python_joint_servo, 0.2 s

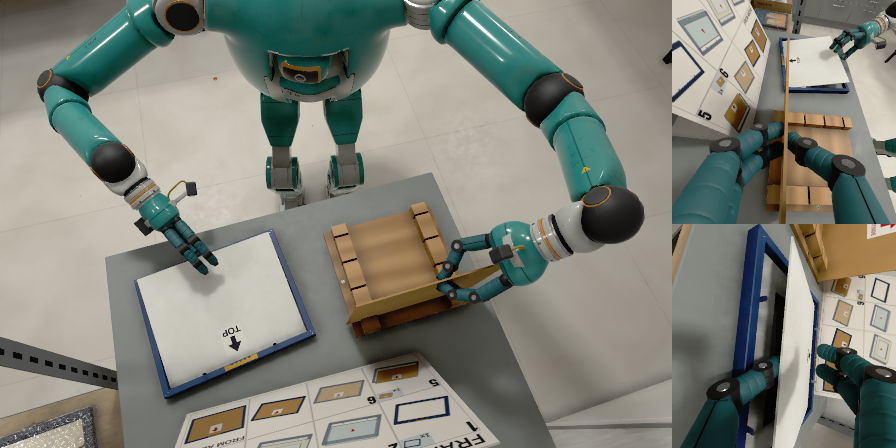R joints 34 66 -2 123 72 -48 2, 543 -213 46, 62 59 -51, 43 29 85, 32, tips 0 -8 146, 12 42 146, -12 41 147. L joints 100 60 -35 61 -70 92 -137, 652 197 194, 10 -70 -71, -97 -23 9, 0, tips 0 9 145, 12 -6 146, -12 -6 146. Torso joints 368. Camera 852 1 858, -42 4 -91, 6 100 2
right.servo_j([0.595, 1.146, -0.028, 2.148, 1.259, -0.837, 0.027])
right.gripper.move(0.032)
right.move_thumb(0.000, -0.008, 0.146)
right.move_index(0.012, 0.042, 0.146)
right.move_middle(-0.012, 0.041, 0.147)
left.servo_j([1.744, 1.053, -0.606, 1.061, -1.222, 1.599, -2.396])
left.gripper.move(0.000)
left.move_thumb(0.000, 0.009, 0.145)
left.move_index(0.012, -0.006, 0.146)
left.move_middle(-0.012, -0.006, 0.146)
torso.move(0.368)

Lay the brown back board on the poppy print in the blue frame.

right.servo_j([0.679, 1.186, -0.077, 2.138, 1.266, -0.935, 0.086])
right.move_thumb(0.000, -0.007, 0.146)
right.move_middle(-0.012, 0.042, 0.147)
left.servo_j([1.745, 1.053, -0.606, 1.059, -1.221, 1.600, -2.397])
left.move_thumb(0.000, -0.012, 0.133)
left.move_index(0.012, 0.010, 0.139)
left.move_middle(-0.012, 0.010, 0.138)
